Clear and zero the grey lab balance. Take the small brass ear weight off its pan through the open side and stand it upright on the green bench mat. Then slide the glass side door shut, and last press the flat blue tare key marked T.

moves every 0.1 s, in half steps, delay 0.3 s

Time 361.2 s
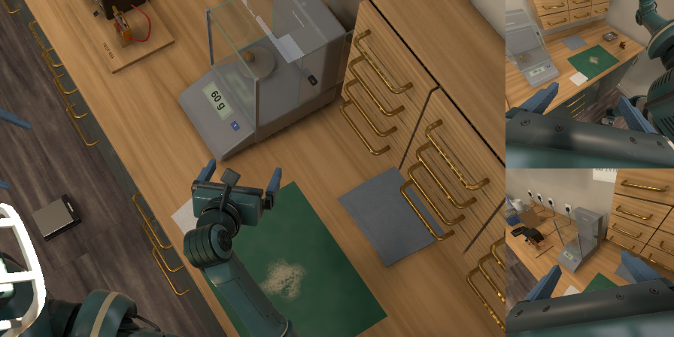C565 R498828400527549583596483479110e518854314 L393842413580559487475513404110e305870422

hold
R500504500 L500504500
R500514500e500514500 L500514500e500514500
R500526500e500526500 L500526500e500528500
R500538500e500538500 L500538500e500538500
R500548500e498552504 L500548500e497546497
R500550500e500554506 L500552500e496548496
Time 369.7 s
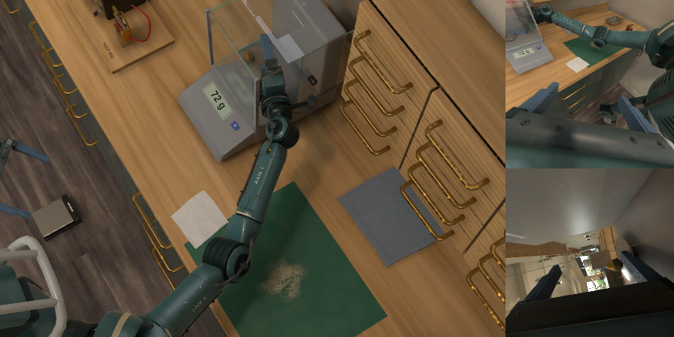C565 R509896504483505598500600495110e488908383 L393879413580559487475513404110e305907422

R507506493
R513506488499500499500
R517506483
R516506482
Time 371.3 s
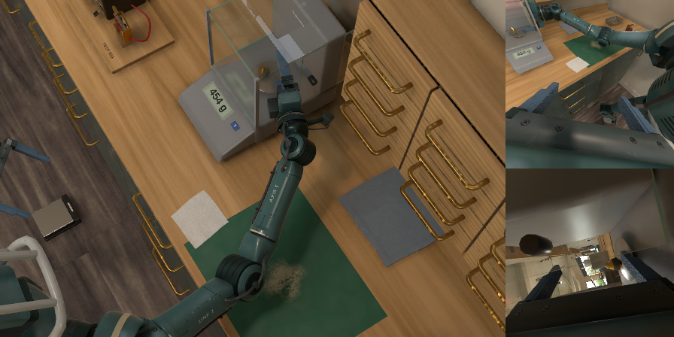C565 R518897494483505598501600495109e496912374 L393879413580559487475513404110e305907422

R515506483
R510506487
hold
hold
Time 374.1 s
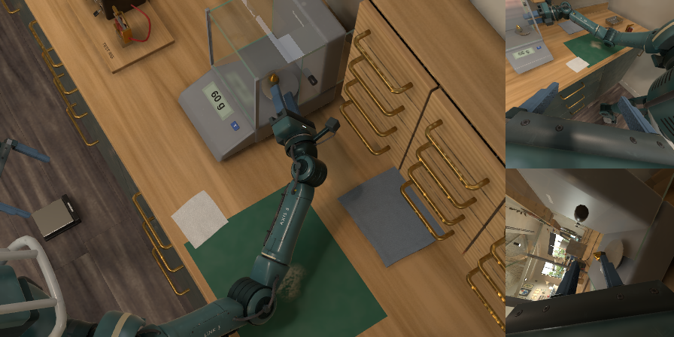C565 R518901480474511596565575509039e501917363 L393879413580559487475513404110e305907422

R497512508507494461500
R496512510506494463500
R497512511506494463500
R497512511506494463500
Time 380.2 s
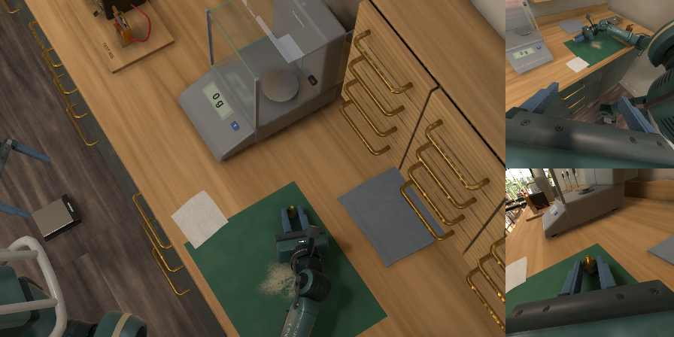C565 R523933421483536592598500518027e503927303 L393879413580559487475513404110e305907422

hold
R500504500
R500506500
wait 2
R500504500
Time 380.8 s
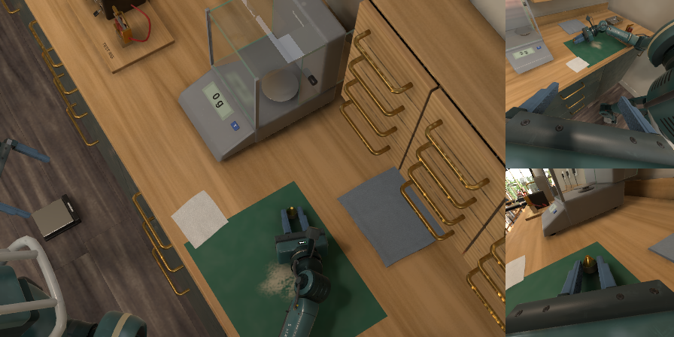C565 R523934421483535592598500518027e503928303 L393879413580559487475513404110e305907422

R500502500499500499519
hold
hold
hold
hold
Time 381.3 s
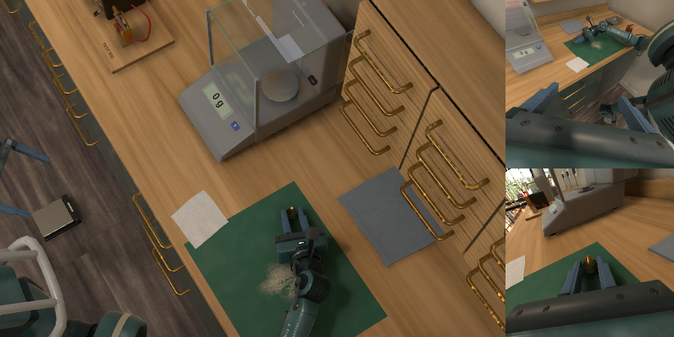C565 R523934421483535592598500518027e503928303 L393879413580559487475513404110e305907422

hold
hold
hold
hold
hold
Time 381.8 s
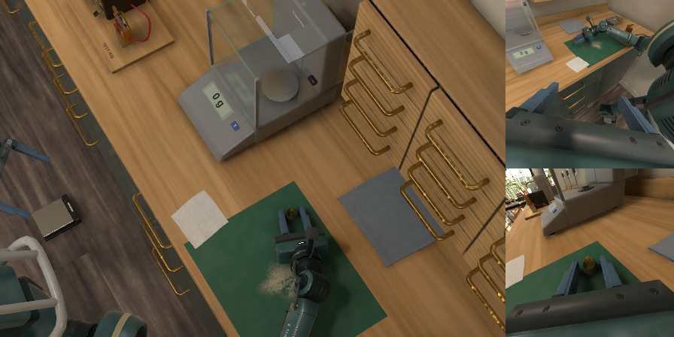C565 R523935421483536592598500518042e503928303 L394879413580559487475513404110e305907422

R503476494
R503452492
R503436500501500501500
R502436520504500502495
R500444555507502502500
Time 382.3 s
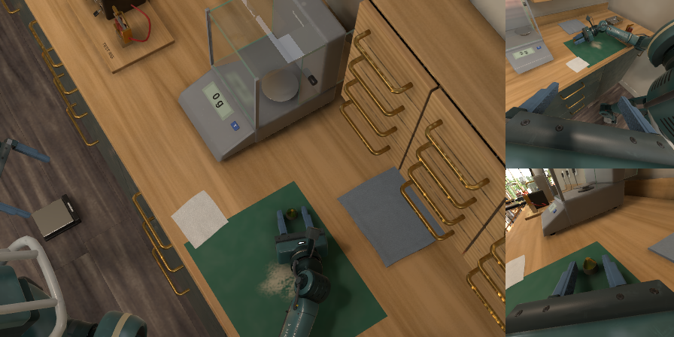C565 R524933421483536592598500518046e503927302 L394879413580559487475513404110e305907422

R497454586510504502494
R498460599510504502500
R499462598510504502497
R499464598510504502500
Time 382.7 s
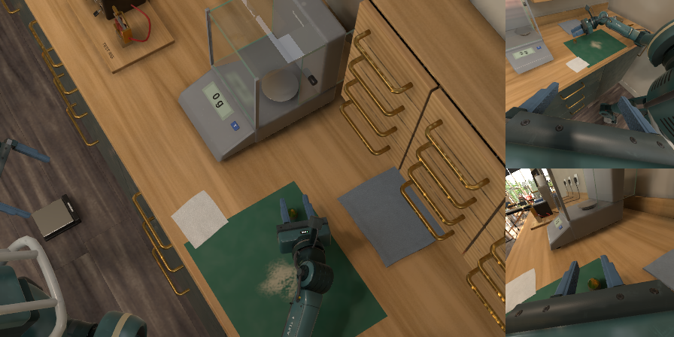C565 R524921425483533593598500518041e508921306 L393879413580559488475513404110e305907422

R495468602511504500500
R492478602508502500500
R489488599507502502500
R487502596
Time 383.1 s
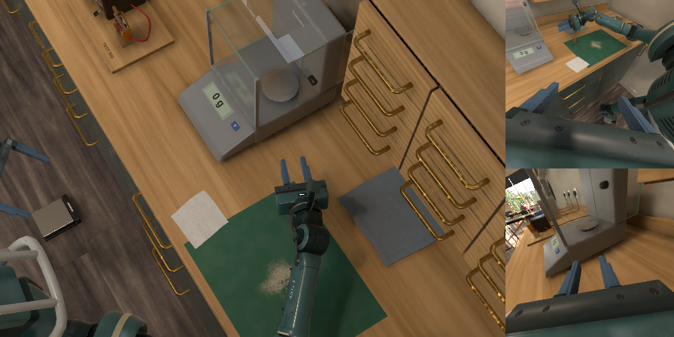C565 R524913446485527595599501515033e513916323 L393879413580559488475513404110e305907422

R485512592
R487516576
R489514558
R492510535
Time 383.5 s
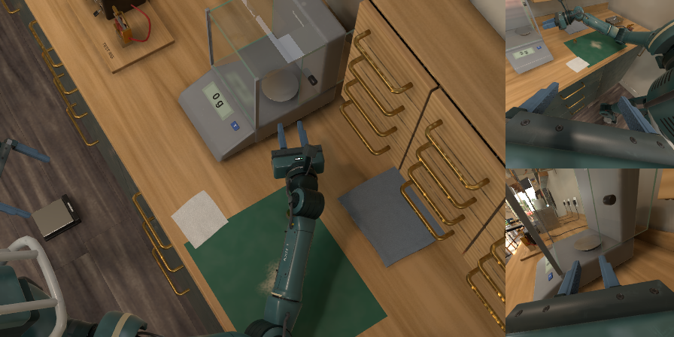C565 R522909466486522597599501514033e509920344 L393879413580559488475513404110e305907422

hold
hold
hold
R497502508
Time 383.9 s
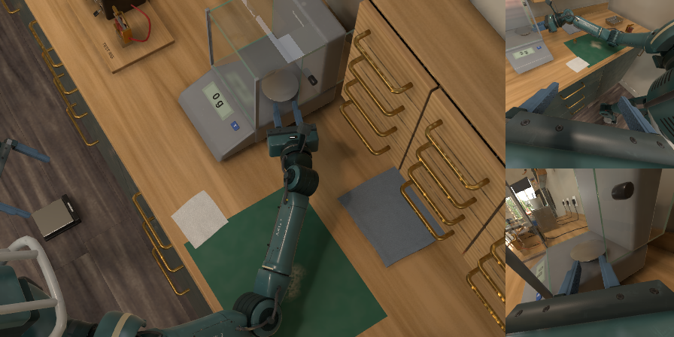C565 R520912478486522597599501514033e504920357 L393879413580559488475513404110e305907422

R495502515
R494500523500498500500
R492498524501494499500
R488500525500492500500
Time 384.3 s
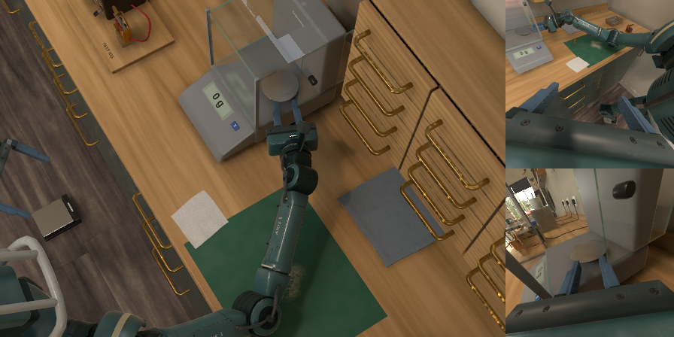C565 R520912479487521597599500514033e503920357 L393879413580559488475513404110e305907422

R488502528500492500500
R487502529500490500500
R488500528500490500500
R485500528500490500500
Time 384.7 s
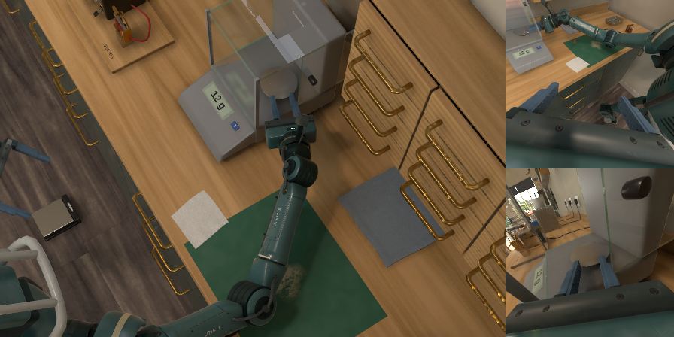C565 R518912484483521596599500517034e501919363 L394879413580559487475513404110e305907422

R485500528500490500500
R484500527500490500500
R487500524500492500500
R491500514
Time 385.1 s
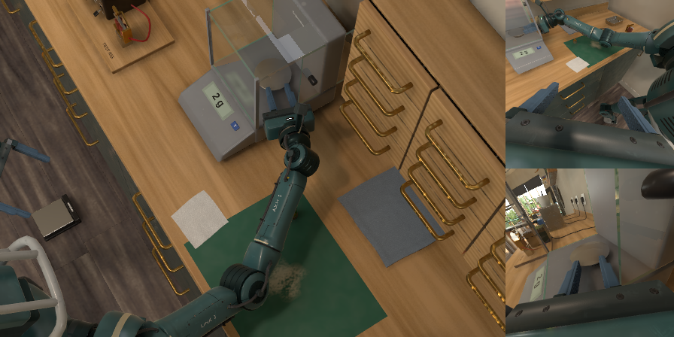C565 R516912490477521595597500524034e497915371 L394879413580559487475513404110e305907422

R497500506499498499500
hold
hold
R508494473
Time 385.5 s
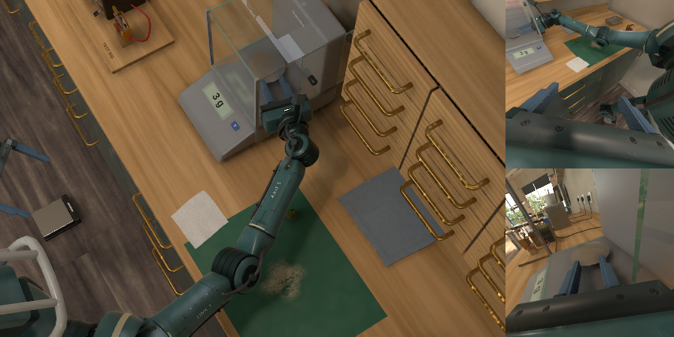C565 R513912494471521593596500529034e493910378 L393879413580559487475513404110e305907422

R517488445
R527484416
R529480403501500501494
R536474399501504501500e542528405
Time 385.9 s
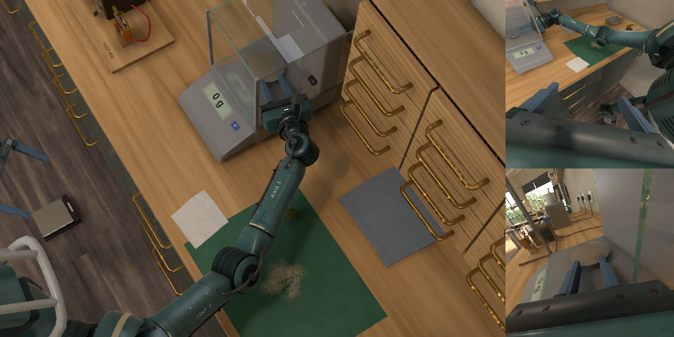C565 R514912493471522593595500530033e494911376 L393879413580559487475513404110e305907422

R543468406504508502493e536516410
R557458429507520502493
R567450455508530503500
R568448484513534502493
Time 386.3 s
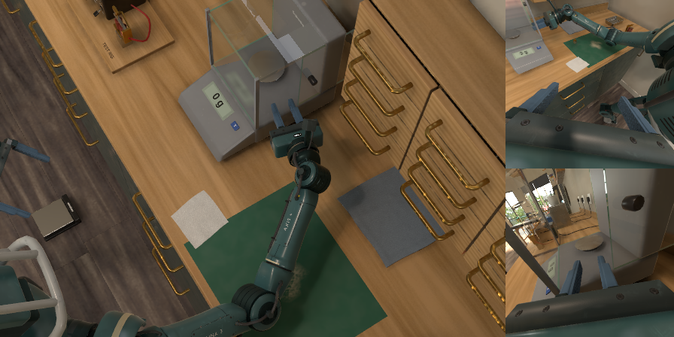C565 R520908474473521594596500528027e504918357 L393879413580559487475513404110e305907422

R562452510517532500500
R549460542523530500495
R534470564524526499500
R520480567521520499497
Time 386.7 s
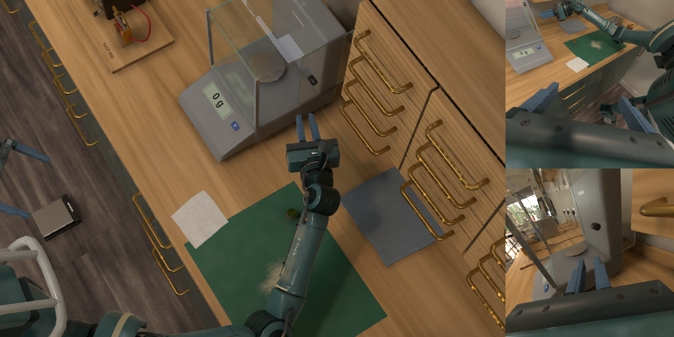C565 R532898464490515598600500510013e510917345 L393879413580559487475513404110e305907422

R513486554517514500500
R506492530
R504496510504502499500
hold
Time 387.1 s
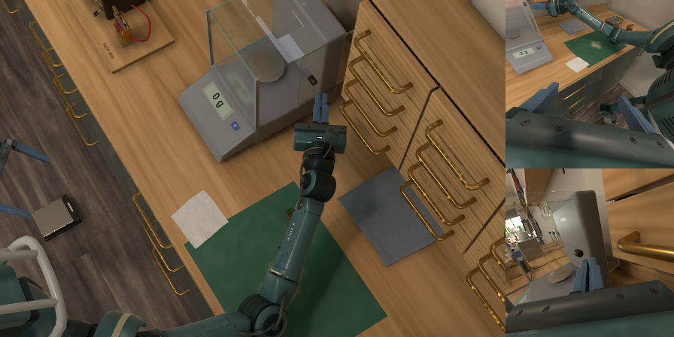C565 R540891474508499600600500492000e506917355 L394879413580559487475513404110e305907422

R500502500
hold
hold
R501500513
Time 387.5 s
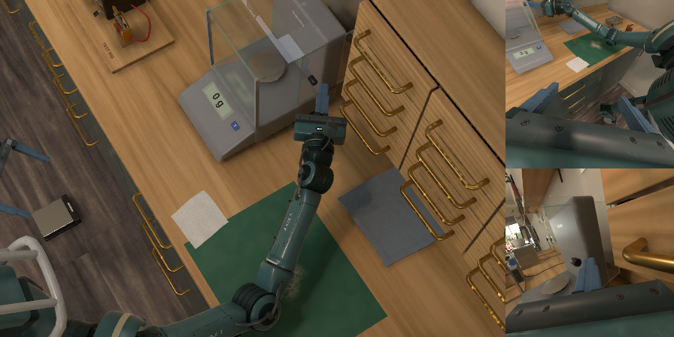C565 R541890478511495599599500489000e503917360 L393879413580559488475513404110e305907422

R504498524500498500500
R505498531
R504498527
R500500517
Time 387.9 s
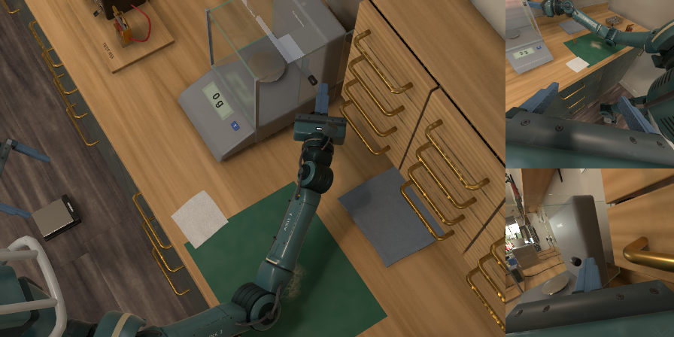C565 R541890479511495599599500489000e503917361 L393879413580559488475513404110e305907422

hold
hold
hold
R483500488500498500500
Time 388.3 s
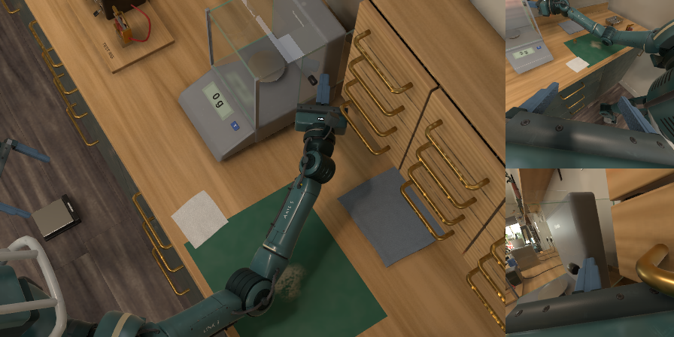C565 R542890484510494599599500490000e500914367 L393879413580559487475513404110e305907422

R465500478500496500500
R454500469497494500500
R453498471492490500500
R455498474484484498500
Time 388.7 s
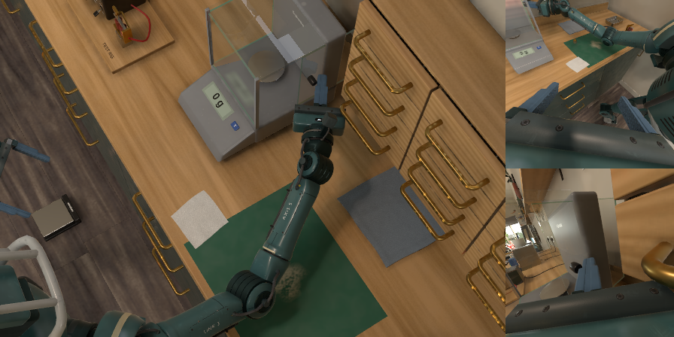C565 R540890483510495599600500490000e501915366 L393879413580559487475513404110e305907422

R458498476477480500500
R461500477473478498500
R461500477472478499500
R461500477472478499500
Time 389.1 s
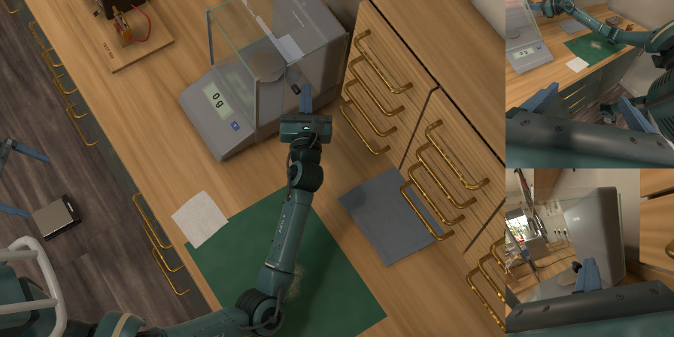C565 R530890477501503600600499499000e505917357 L393879413580559487475513404110e305907422

R464498477473480498500
R469500480479484498500
R475500482487490498500
R479500487494494500500
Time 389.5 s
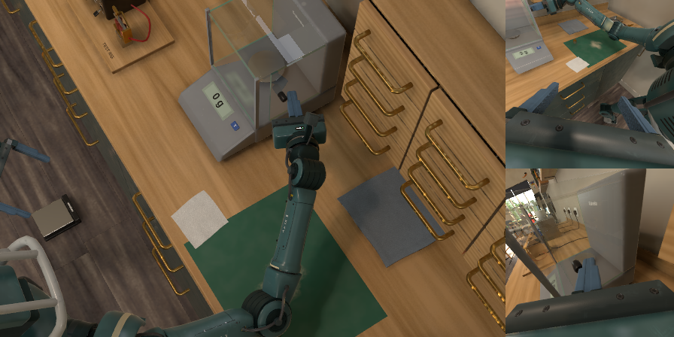C565 R522890472486523596599499514000e509911355 L394879413580559487475513404110e305907422

R482500490
hold
R496500498
hold
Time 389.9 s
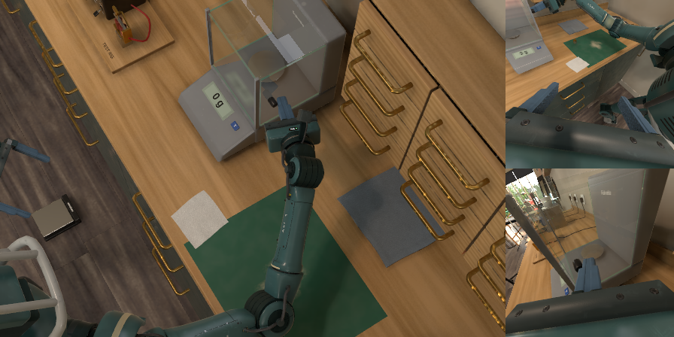C565 R517890469480531593598500521000e510908354 L394879413580559487475513404110e305907422

hold
R505492476500500500500
R508488456497502500500e513498465
R494494456490510501500e515494464
R474514475480520502500e510490476
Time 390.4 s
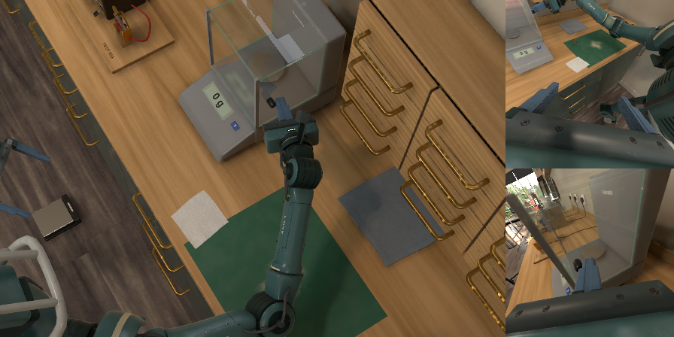C565 R517890468481531593598500520000e510908353 L394879413580559487475513404110e305907422

R462528492474524505500
R459528495474526505500
R456530495474526505500
R456530495473526504500
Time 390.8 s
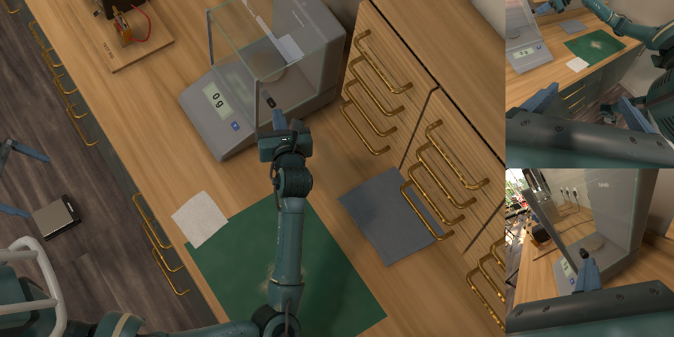C565 R514891461489540591599503511000e513907346 L393879413580559487475513404110e305907422

R456530495473526504500
R455530493476526504500
R455530493476526504500
R458530496473526504500
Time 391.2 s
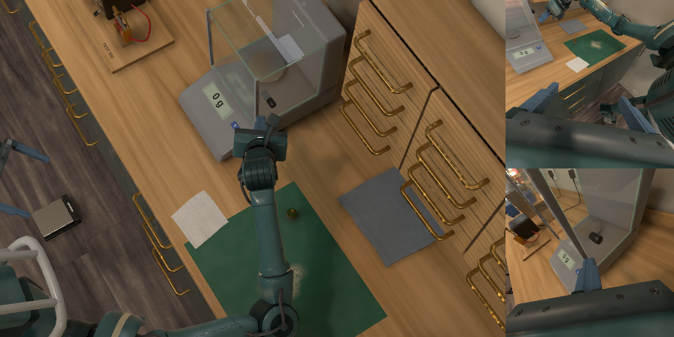C565 R505897460504556583599506491000e512905350 L394879413580559487475513404110e305907422

R459532506473526504500
R463536516474526505500
R468540530476526504500
R474542539476524504500
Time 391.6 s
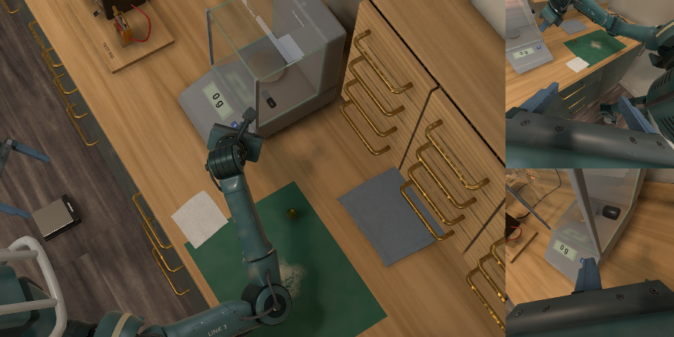C565 R496904459517570569596506471000e509905359 L393879413580559487475513404110e305907422

R479536536480518502500
R485526525487512501500
R493512513493508501500
hold
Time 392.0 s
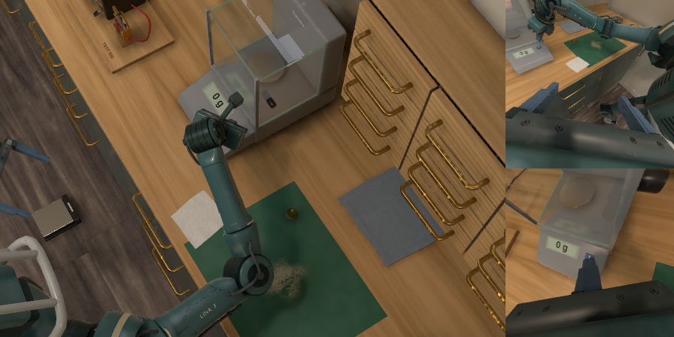C565 R489912466525582552589502454000e500903373 L393879413580559488475513404110e305907422

R499498501500500500500
hold
R501502501
R507514510
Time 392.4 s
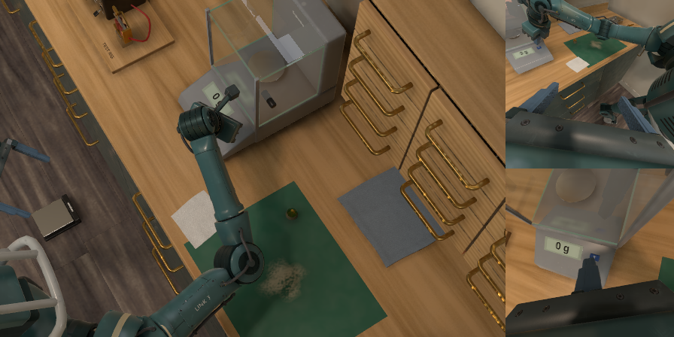C565 R488914468527584547586500450000e495902379 L393879413580559488475513404110e305907422

R511526517
R511530517
R510526510
R508522506
R507520504
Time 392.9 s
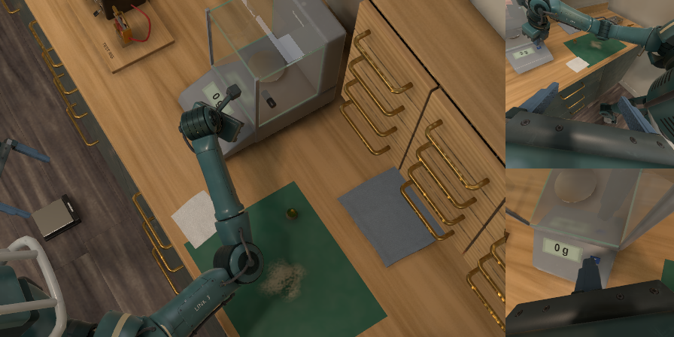C565 R489917470527584547587500450000e494903379 L393879413580559487475513404110e305907422

hold
hold
R500502500
hold
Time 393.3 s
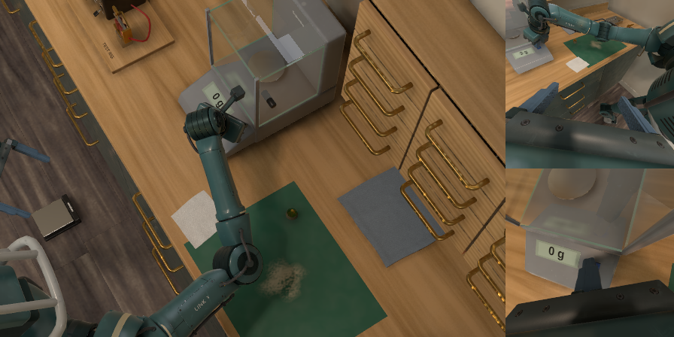C565 R491922472527584547587500450000e494905379 L393879413580559487475513404110e305907422

hold
R501504501
R501506501
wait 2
R501506501
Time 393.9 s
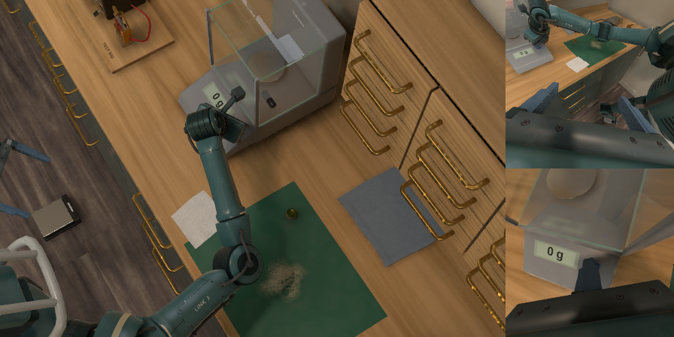C565 R491922472527584547587500450000e494905379 L393879413580559487475513404110e305907422

R501508501
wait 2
R493482496
R483456488500500500512
R474430470500500500500
R469420450500500500531
R469422436e526460484
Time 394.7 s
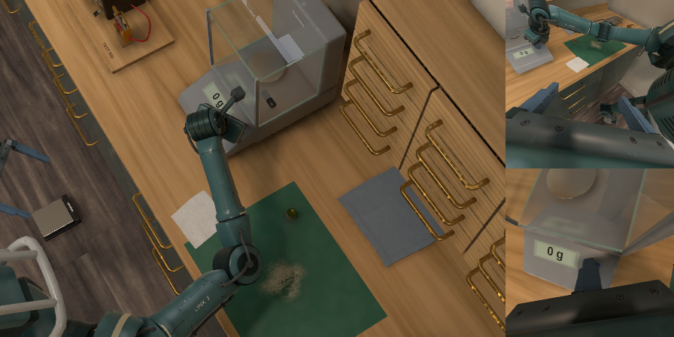C565 R491922472527584547587500450000e494905379 L393879413580559487475513404110e305907422

R472430430500500500522e536450471
R477444439e533450471
R483460453e523460478
R489478474e510478490
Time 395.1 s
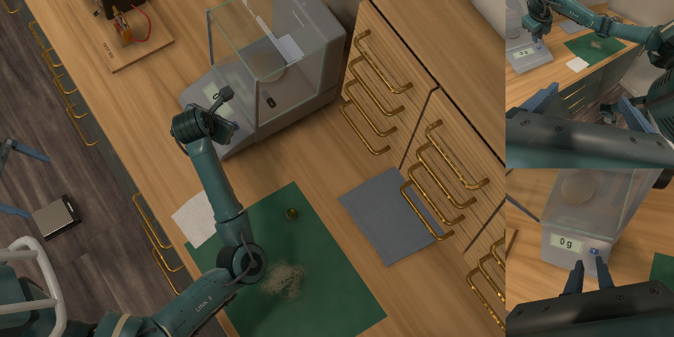C565 R485907462527584547587500450027e497899378 L393879413580559487475513404110e305907422

Re503490497
hold
hold
hold
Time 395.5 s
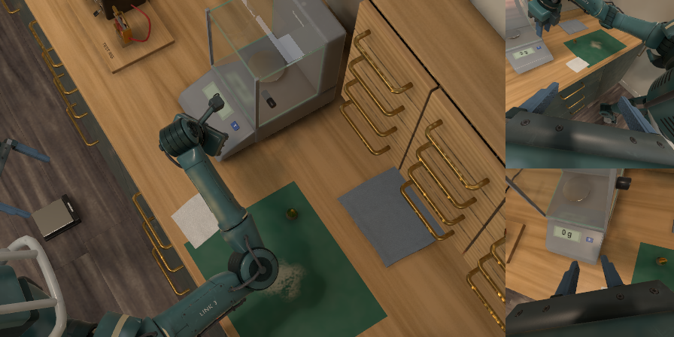C565 R481898452528583548587500450040e502890373 L393879413580559487475513404110e305907422

hold
hold
hold
hold
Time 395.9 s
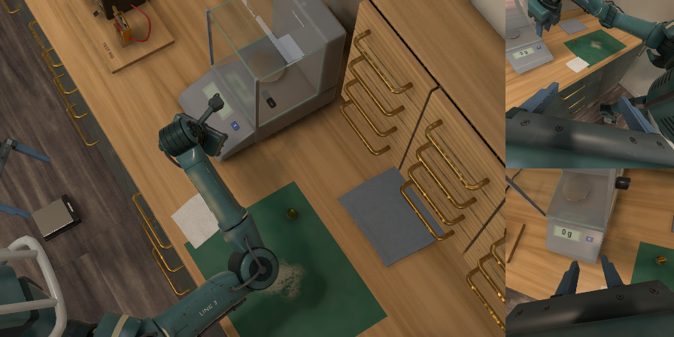C565 R481898452527584547587500450040e502890373 L394879413580559487475513404110e305907422

hold
hold
hold
hold
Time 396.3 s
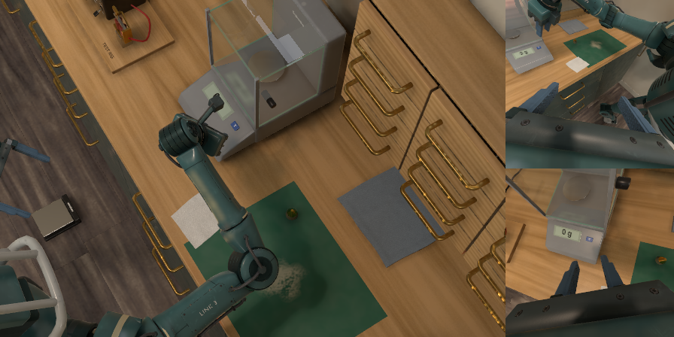C565 R481898452527584547587500450040e502890373 L393879413580559487475513404110e305907422

done
